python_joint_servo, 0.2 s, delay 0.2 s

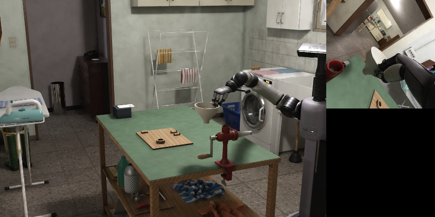R joints 142 49 57 91 -103 -60 52, 607 -232 288, 35 -10 -93, 92 -14 36, 0, tips 12 36 103, 20 45 105, 6 45 105, -8 36 47. Torso joints 633. Base. Camera 1986 1111 784, -59 -77 -26, -79 61 -1
arm.servo_j([2.482, 0.862, 1.003, 1.594, -1.803, -1.054, 0.905])
arm.gripper.move(0.000)
arm.move_thumb(0.012, 0.036, 0.103)
arm.move_index(0.020, 0.045, 0.105)
arm.move_middle(0.006, 0.045, 0.105)
arm.move_ring(-0.008, 0.036, 0.047)
torso.move(0.633)
base.move(0.000, 0.000, 0.000)

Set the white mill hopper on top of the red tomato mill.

arm.servo_j([2.545, 0.850, 1.075, 1.730, -1.671, -1.081, 0.905])
arm.move_thumb(0.019, 0.072, 0.077)
arm.move_index(0.015, 0.023, 0.092)
arm.move_middle(0.003, 0.024, 0.091)
